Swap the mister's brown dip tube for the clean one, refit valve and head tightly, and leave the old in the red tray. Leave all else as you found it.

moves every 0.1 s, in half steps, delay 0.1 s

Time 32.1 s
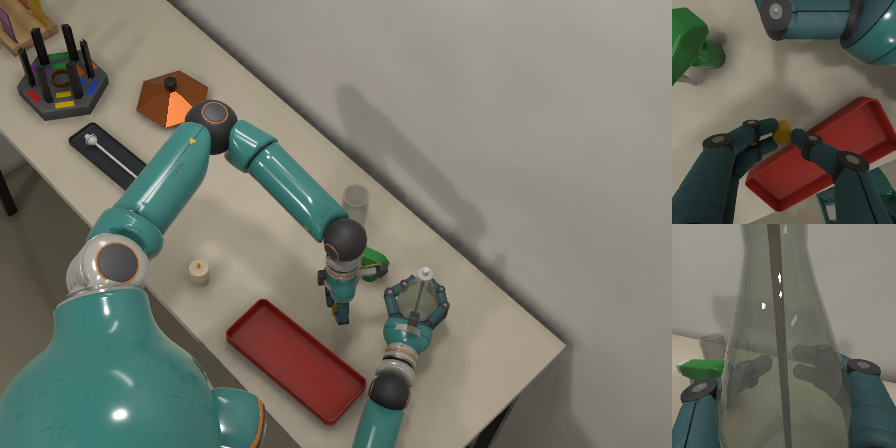C556 R561877467531500595595500469020t500479639i512516639m488517639e517862343 L520879457500600500517500401012t500516645i512486646m488486647e462806501

L496550499
L500524500
L500510500
L501500501
hold
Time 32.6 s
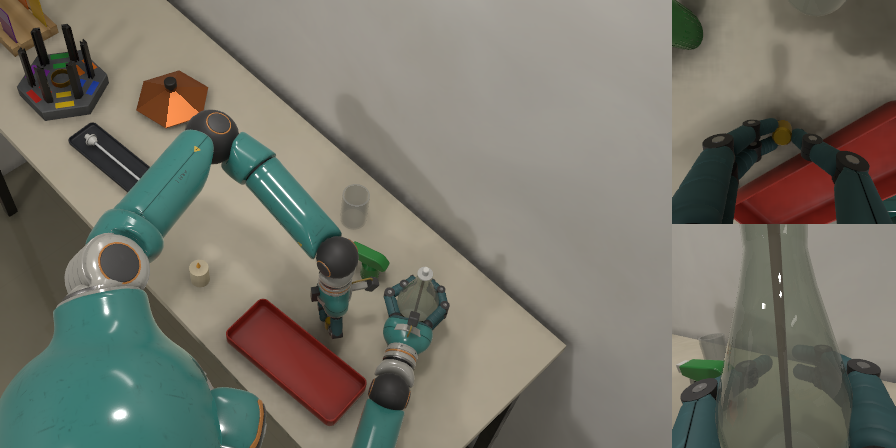C556 R561877467531500595595500469020t500479639i512516639m488517639e517862343 L518891457500600500520500402012t500516645i512486646m488486647e463811501

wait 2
L501508501t500495498i500503499m500505498
L501516501t500499500i500501500m500501500
Lt500502500i500498500m500498500
L500504500t500503500i500497500m500497500
Lt500504500i500496500m500496500
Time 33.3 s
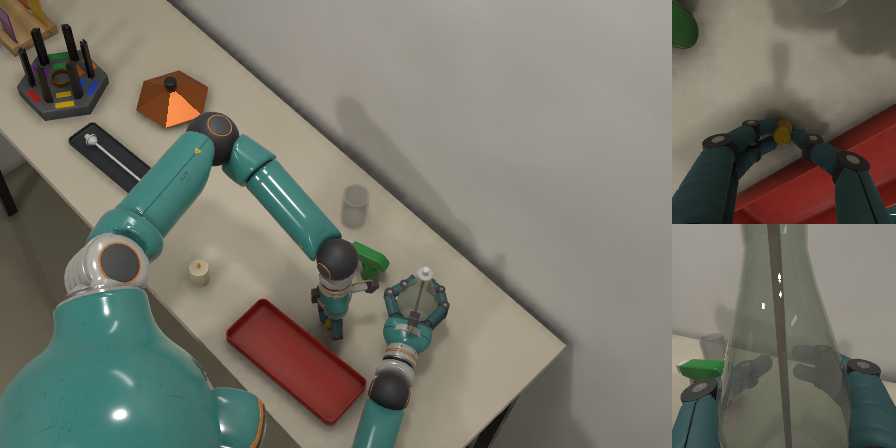C556 R561877467531500595595500469020t500479639i512516639m488517639e517862343 L518893457500600500520501402015t500517645i512485646m488485647e463812501

L500496500t500506500i500494500m500492500
L500474500501498499500t500504500m500494500
L503448500504498493500
L508430500513500485500t500501500i500498500
L517422496521502476500
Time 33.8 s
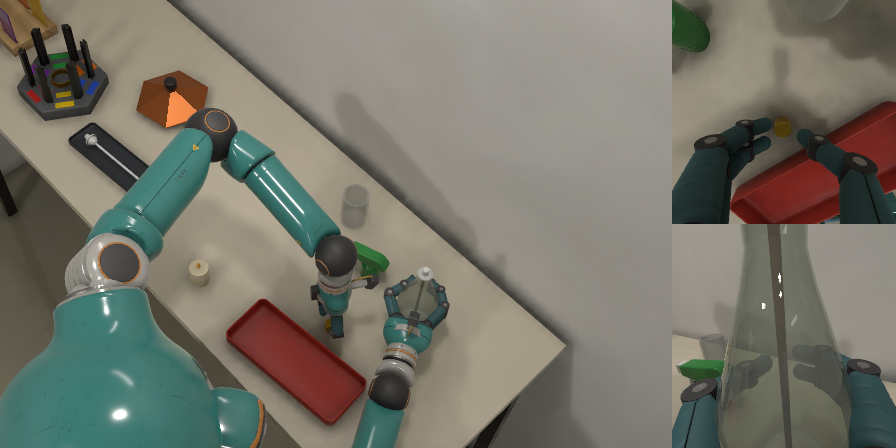C556 R561877467531500595595500469020t500479639i512516639m488517639e517862343 L518887457502600502521501402028t500523645i512479646m488478647e462809502

L527420494525500472500
L535422494525500472500
L539424495525500472500
L542424495525500472500
L544426493525500472500e537468480
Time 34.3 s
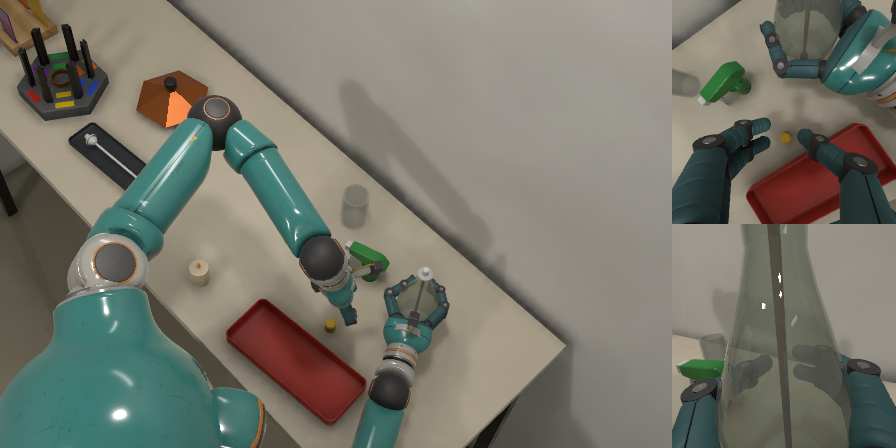C556 R561877467531500595595500469020t500479639i512516639m488517639e517862343 L526866456527594523523517404029t500523645i512478646m488477647e465800500

L549430493525500472500
L554436494525500472500
L559440494525500472500
L563446492525500472500
L563454492524500473500
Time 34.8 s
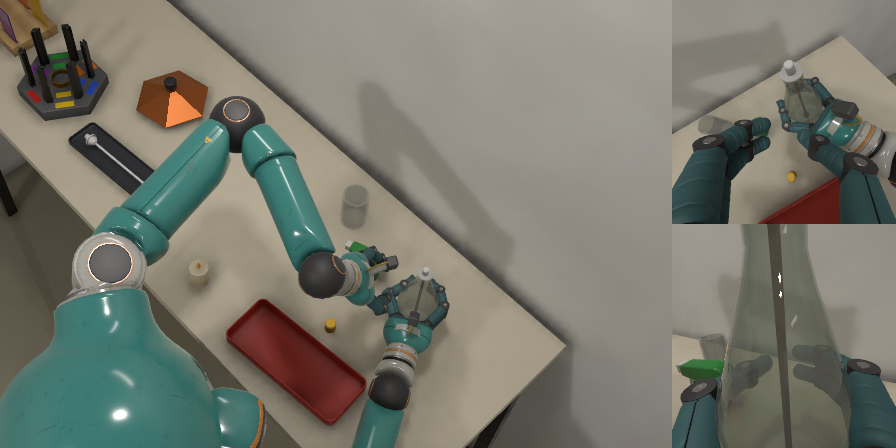C556 R561877467531500595595500469020t500479639i512516639m488517639e517862343 L540846454549575544530533410029t500523645i512478646m488477647e476794494

L554466494520500478500
L541476496515500484500
L523490499508500491500
hold
hold
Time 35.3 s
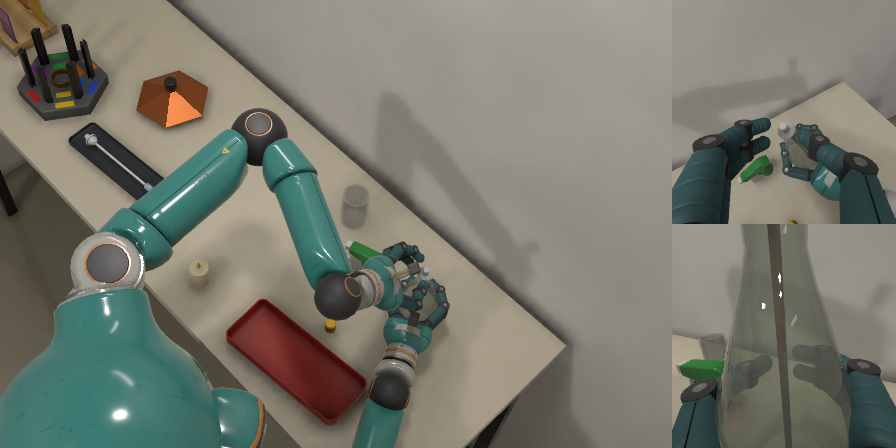C556 R561877467531500595595500469020t500479639i512516639m488517639e517862343 L552837453561558555536541416029t500523645i512478646m488477647e484793487

L500500500
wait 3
L506508508t500495500i500505500m500506499
L512516514
L518522519m500506500
L521522522t500495500i500505500m500505500
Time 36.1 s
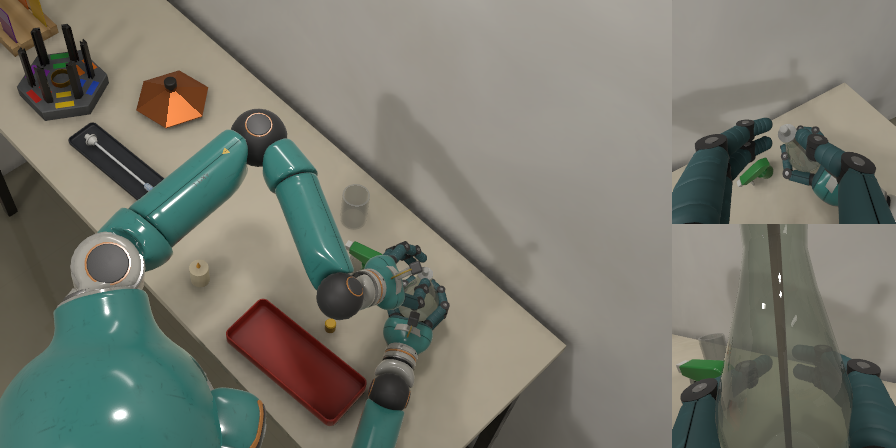C556 R561877467531500595595500469020t500479639i512516639m488517639e517862343 L554839455561557555537541416022t500520645i512481647m488481646e484793487

L518520519t500496500i500505500m500504500
L513514512t500496500i500505500m500505500
L507506507t500495500i500505500m500505500
L503504503i500505500m500505500
Lt500496500i500505500m500505500
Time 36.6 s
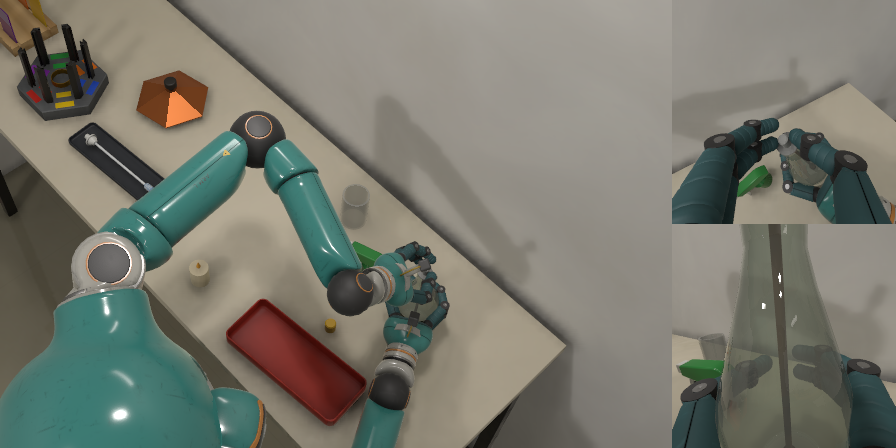C556 R561877467531500595595500469020t500479639i512516639m488517639e517862343 L558842458561557554536541416009t500513645i512487647m488488647e483795488

Lt500502500i500505500m500500499
Lt500502500i500505500m500500499
L500502503501500501500t500499500i500501500m500502499
Lt500493498i500503498m500507498
L500498503500500500500t500488495i500506496m500511496
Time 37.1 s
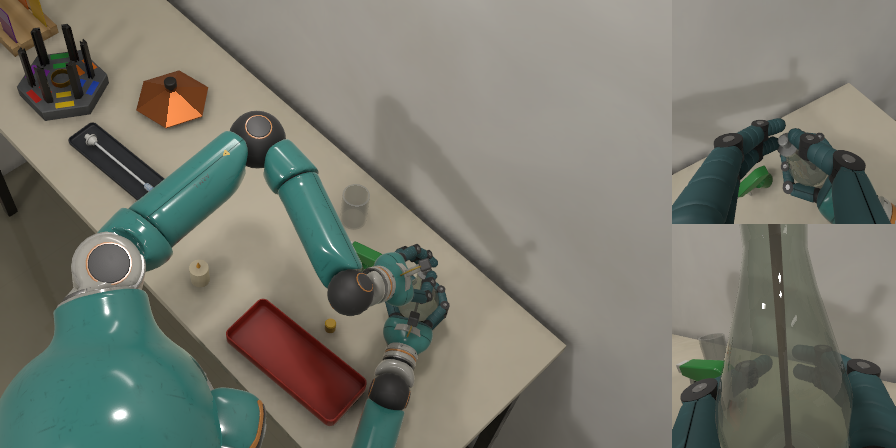C556 R561877467531500595595500469020t500479639i512516639m488517639e517862343 L558842458561557555536541416005t500513645i512493647m488488647e483795488

L500476503t500485493i500509495m500513495
L501446501t500488494i500505497m500511496
L500416500t500491496i500501500m500509497
L500400500t500497499i500497502m500507498
L501390501
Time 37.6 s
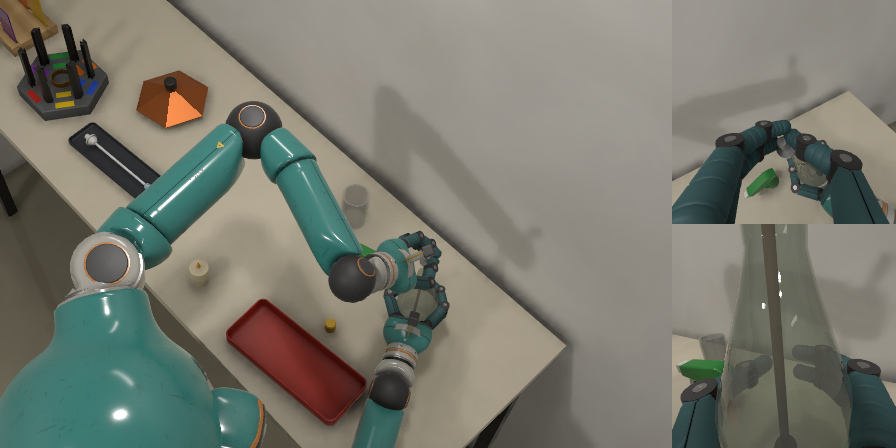C556 R561877467531500595595500469020t500479639i512516639m488517639e517862343 L557829458561557554536541416000t500509644i512499643m488489647e482790489

L503390503m500508497e487436491
L503390500e489440488
L503392500500498500500
L501398501496494502500
L496412502493490502500
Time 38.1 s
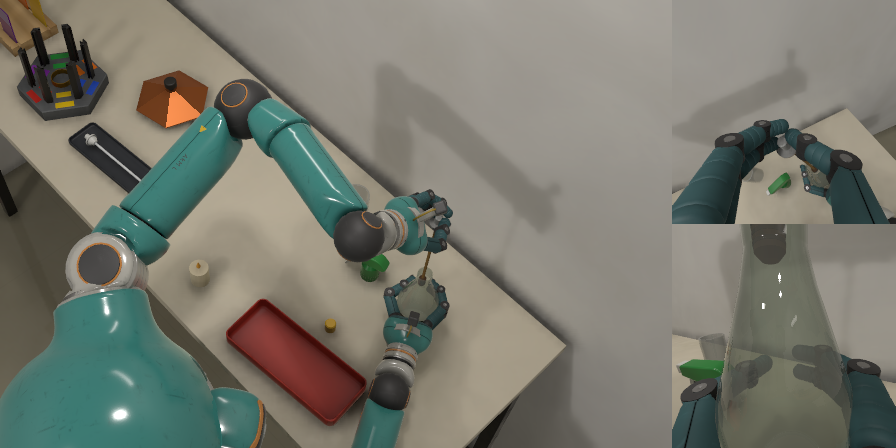C556 R561877467531500595595500469020t500479639i512516639m488517639e517862343 L557800458561558555537540416000t500510645i512497645m488489647e478775487

L480458498485484502500e489460488
L464508498476478506500e480464495
L457538499472474504500e480480504
L459550498472474504500e489500509
L460558499472474507500e494514513
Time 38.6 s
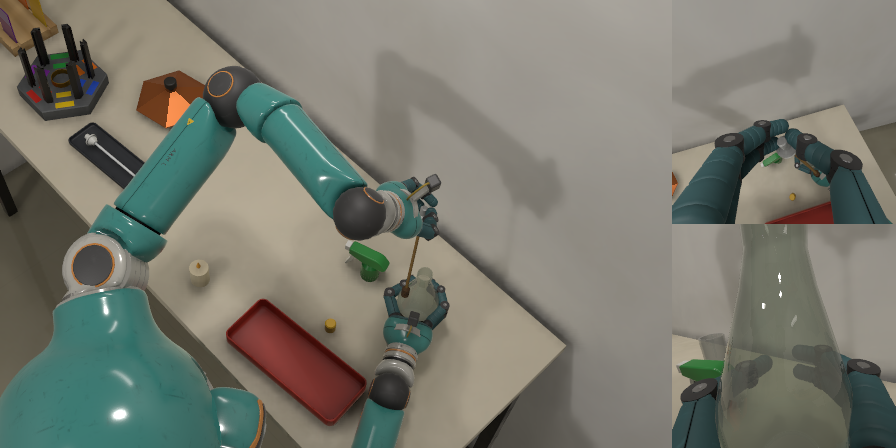C556 R561877467531500595595500469020t500479639i512516639m488517639e517862343 L549796458549570552551525418000t500510645i512497645m488489647e475765484

L460554499472474507500e488508513
L460552499472474504500e481500512
L462550498475476504500e482504514
L477532498483484504500
hold
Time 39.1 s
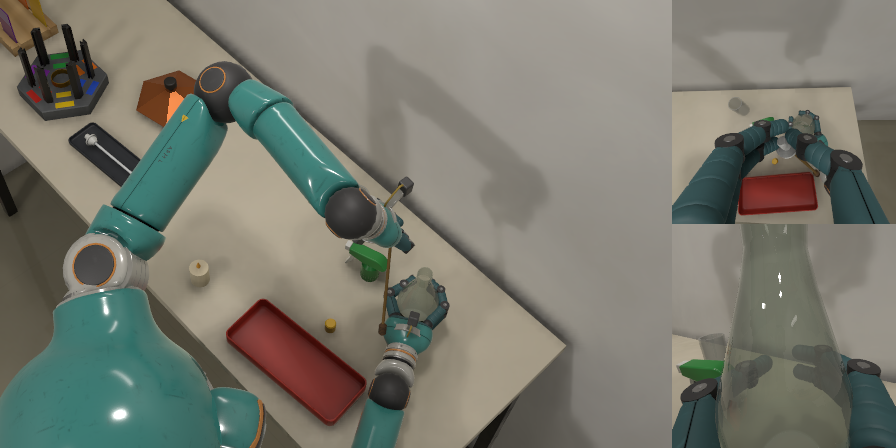C556 R561877467531500595595500469020t500479639i512516639m488517639e517862343 L539810457535583543568509427000t500510645i512497645m488489647e471767488

hold
hold
L484522499489490503500
L466546499478480504500
L459556501472474504500
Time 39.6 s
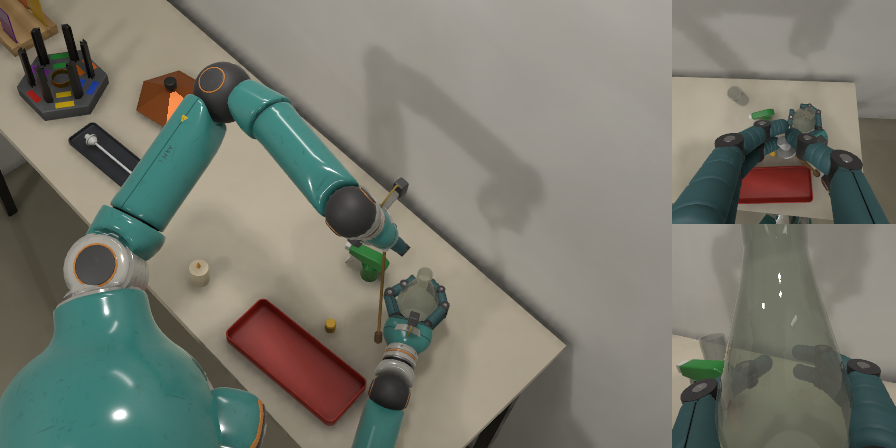C556 R561877467531500595595500469020t500479639i512516639m488517639e517862343 L536814456531587539572506431000t500510645i512497645m488489647e471768489

L459554501471474506500
L459552498471474506500
L459554498473474506500
L459554498473474506500
L460554499471474506500
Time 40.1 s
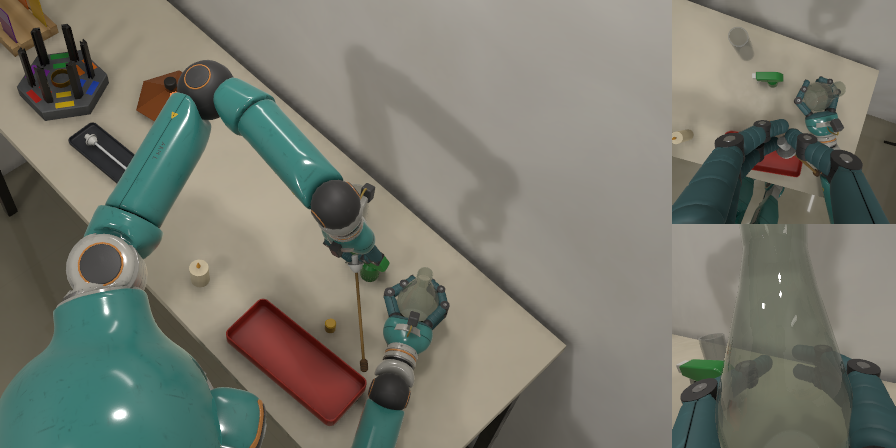C556 R561877467531500595595500469020t500479639i512516639m488517639e517862343 L524829456519596522587494451000t500510645i512497645m488489647e463775496

L460554499472474504500
L457554499473474506500
L457554499472474507500
L460554499471476506500e446514519
L459556498472476504500
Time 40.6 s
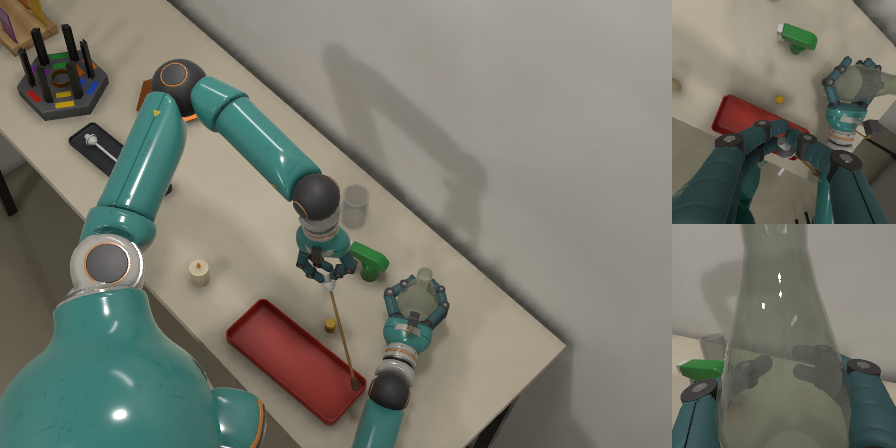C556 R561877467531500595595500469020t500479639i512516639m488517639e517862343 L513844455512599500596489476000t500510645i512497645m488489647e452782503

L457554499472474504500
L457556499471474506500
L457554499473474506500
L457554499473474506500
L457554499472474504500
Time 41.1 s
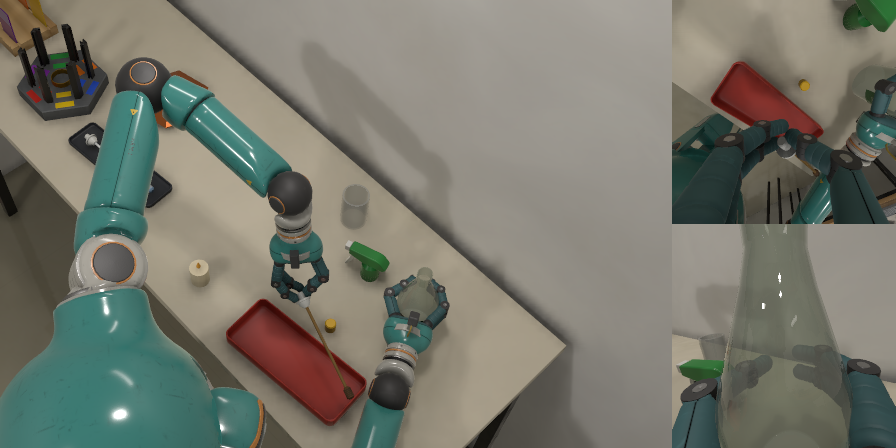C556 R561877467531500595595500469020t500479639i512516639m488517639e517862343 L502859454510597477599490502000t500510645i512497645m488489647e436786507

L459554498472476504500
L457556499472476504500
L459556498473474506500
L456556498473474506500
L459554498472476504500
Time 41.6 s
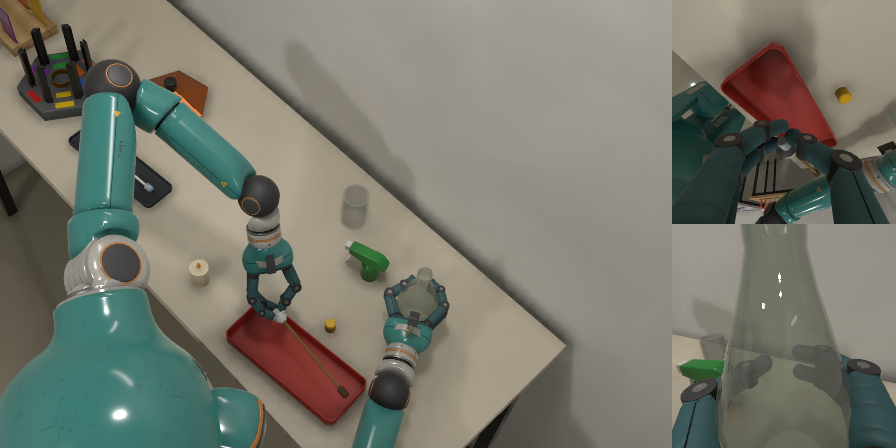C556 R561877467531500595595500469020t500479639i512516639m488517639e517862343 L490874453514589456596498527000t500510645i512497645m488489647e423788507

L460550499473476506500
L469540499480480504500
L479530500487486502500
L489516501493494502500
L496506502497498500500
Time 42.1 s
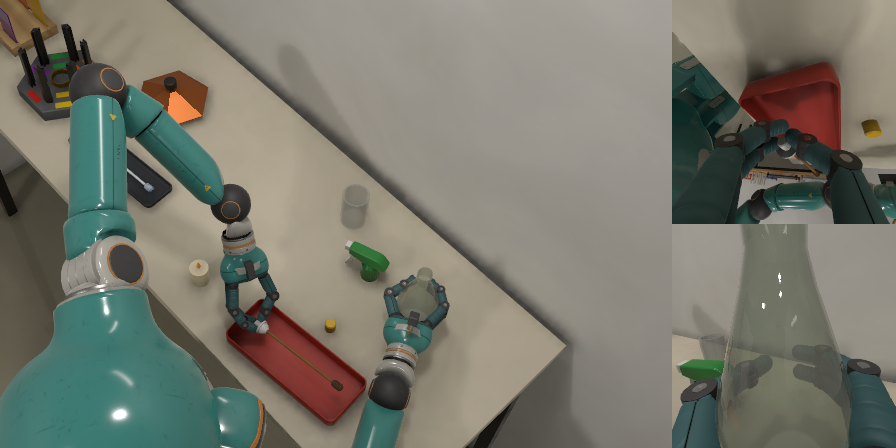C556 R561877467531500595595500469020t500479639i512516639m488517639e517862343 L482884453520580443590508543000t500510645i512497645m488489647e417790507

hold
Lt500497499m500509496
hold
hold
hold
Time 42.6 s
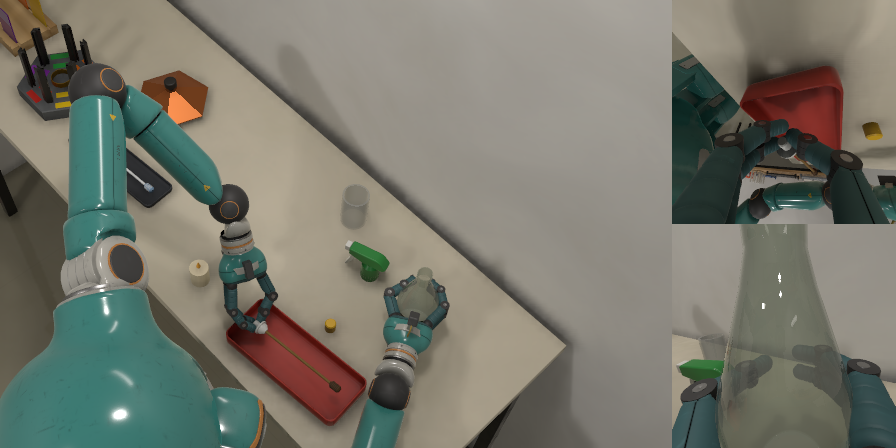C556 R561877467531500595595500469020t500479639i512516639m488517639e517862343 L482884453521579443590508544000t500511645i512497645m488490647e416790507

hold
hold
L501500499
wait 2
L500500500
hold
L501504501m500506498
L505520507t500499499m500502499
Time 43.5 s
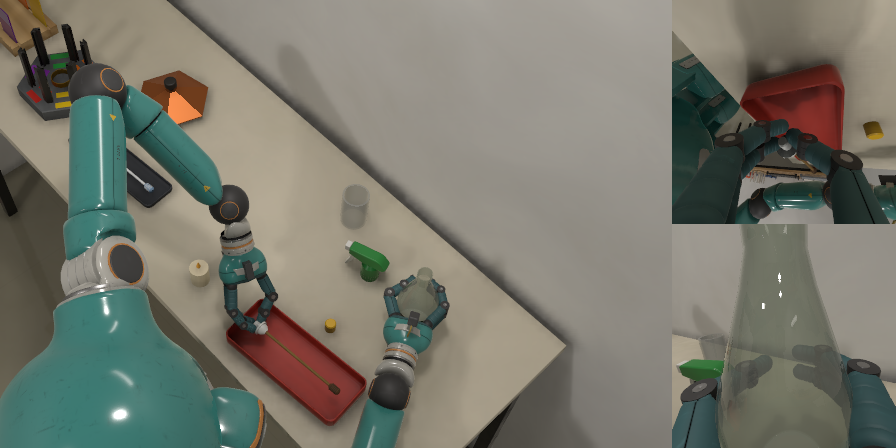C556 R561877467531500595595500469020t500479639i512516639m488517639e517862343 L482884452521579443590508544000t500511645i512497645m488490646e417791507

L506538511t500501500i500499500m500499500
L506536511t500502500i500497500m500498500
L505526510t500503500i500496500m500497500
Lt500504500i500495500m500496500
L501504501t500511500i500485501m500490500
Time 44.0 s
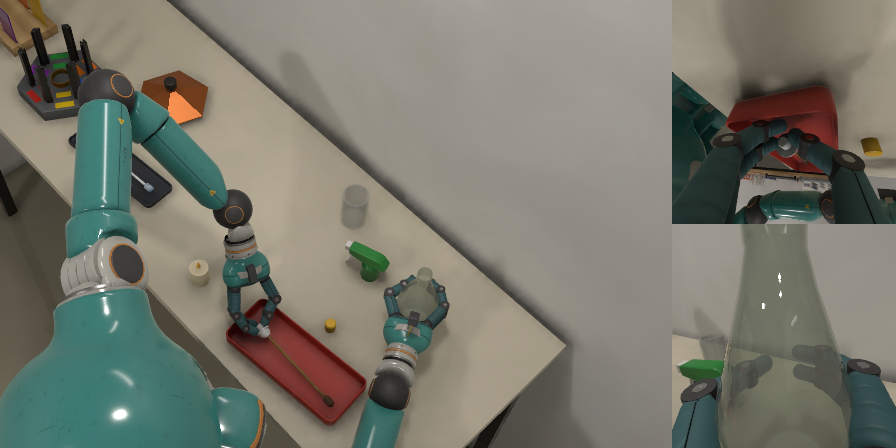C556 R561877467531500595595500469020t500479639i512516639m488517639e517862343 L483891454521579443590508543005t500513645i512495645m488487647e420795508

Lt500509500i500483502
L500496500i500485502
L500474500i500489501
L499448504501498501500i500497501
L483432522504498504500
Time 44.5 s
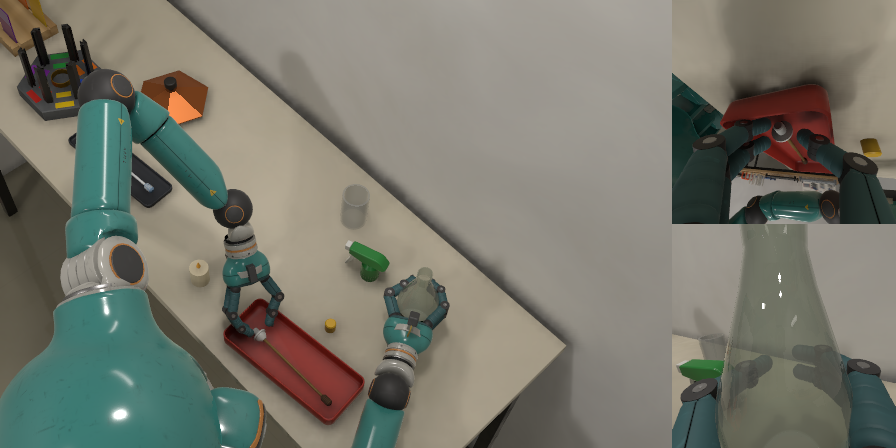C556 R561877467531500595595500469020t500479639i512516639m488517639e517862343 L483890455521579443590508544028t500523645i512477646m488478647e419794508

L464430543510500507500i500502500
L445446561515502508500
L436464571515502508500
L432472579515500508500
L429474582515500508500e444458461
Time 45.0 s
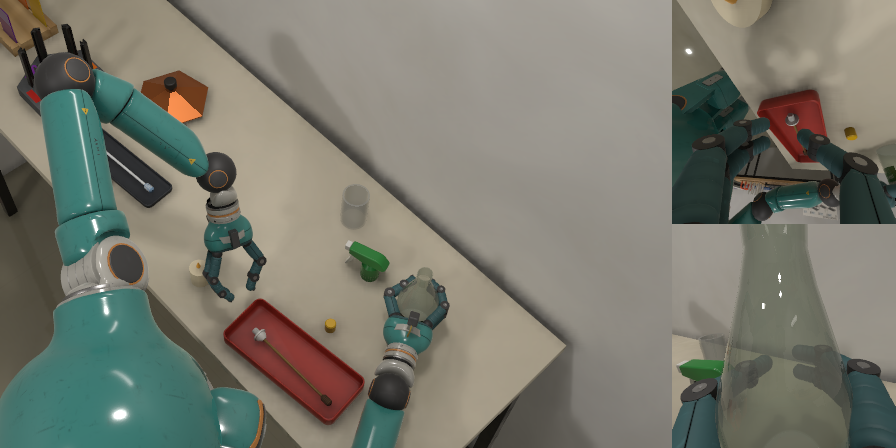C556 R561877467531500595595500469020t500479639i512516639m488517639e517862343 L472874467517586451589508545029t500523645i512477647m488478647e405778501

L428480580515502508500e450468463
L429484582515502508500e458472465
L429490582513500509500
L429494582515500508500
L428502580515500508500
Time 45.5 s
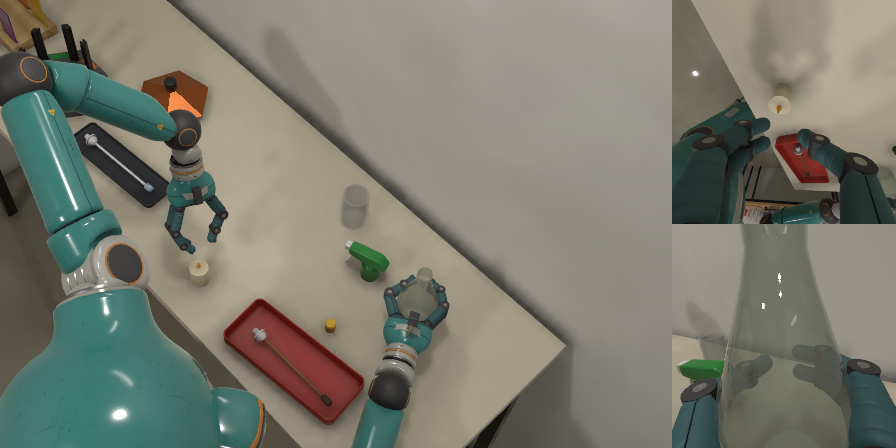C556 R561877467531500595595500469020t500479639i512516639m488517639e517862343 L453869489511592463589508546029t500523645i512477647m488478647e392768491

L428508580515500508500
L429512582515500508500
L428516583516500509500e494502497
L429518582515502508500
L431518580515502508500
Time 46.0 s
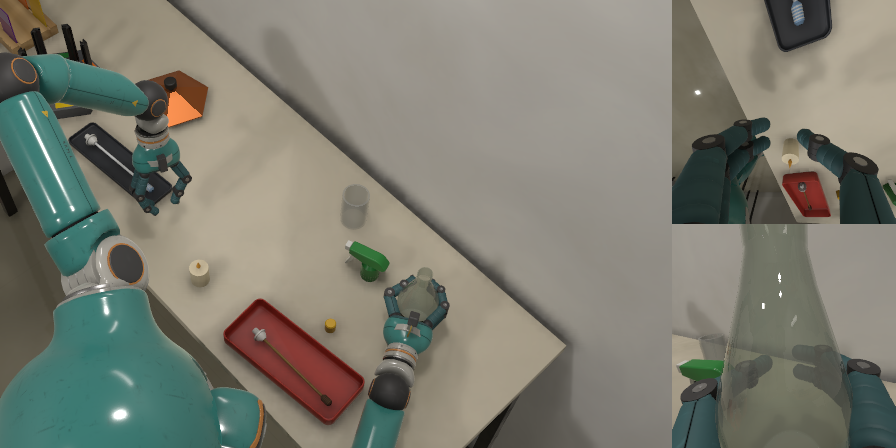C556 R561877467531500595595500469020t500479639i512516639m488517639e517862343 L433871511505597476588508547029t500523645i512477647m488478647e389766487

L429518579516500509500
L428518580516500509500
L428518580515500508500
L429518582515500508500
L431518580515500508500e507524517
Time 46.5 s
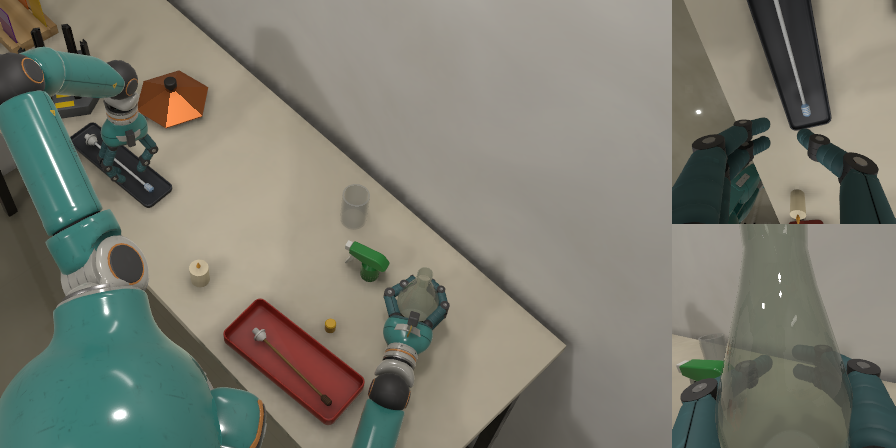C556 R561877467531500595595500469020t500479639i512516639m488517639e517862343 L413876533498599489588507547029t500523645i512477647m488478647e391768490

L428518580517500508500
L431518580517502508500
L429518579515500508500
L429518579515500508500
L433518574515500508500
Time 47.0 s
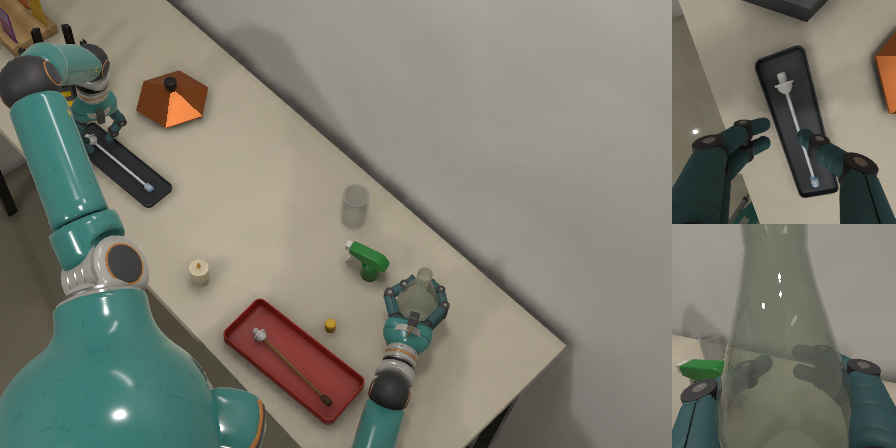C556 R561877467531500595595500469020t500479639i512516639m488517639e517862343 L394880555492600502587506548029t500523645i512477647m488478647e395776496

L445514558512500508500
L461510543509500505500
L480506522
hold
L500500500
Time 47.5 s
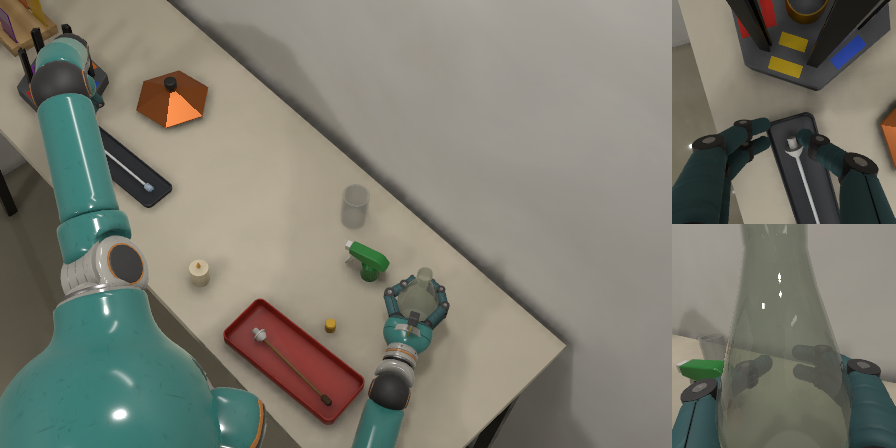C556 R561877467531500595595500469020t500479639i512516639m488517639e517862343 L381884569487599511587506549029t500523645i512477647m488478647e403785502

hold
hold
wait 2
L510508495t500496500i500505500m500506500
L518516492
L522524490t500496500i500505500
